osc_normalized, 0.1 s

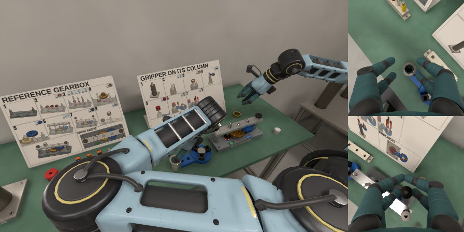R 511 -98 168, 43 29 -86, 57 -82 1, 0, tips 19 -9 127, 19 4 125, -19 19 130, -19 -18 130. L 402 289 126, 32 36 -88, 76 -65 0, 42, tips 19 29 131, 19 -29 131, -19 -29 131, -19 29 131. Base. Camera 71 406 588, 70 -27 -66, -38 -93 -3

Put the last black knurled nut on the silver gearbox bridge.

[-0.110, 0.091, -0.004, -0.001, 0.001, 0.042, 1.00, 0.000, 0.000, 0.000, 0.000, 0.000, 0.000, 0.000, 0.000, 0.000, 0.000, 0.000, 0.000, 0.000, 0.000, 0.000, 0.000, 0.000, 0.000, 0.24, 0.000, 0.000, 0.000, 0.000, 0.000, 0.000, 0.000, 0.000, 0.000, 0.000, 0.000, 0.000, 0.000, 0.000, 0.000]
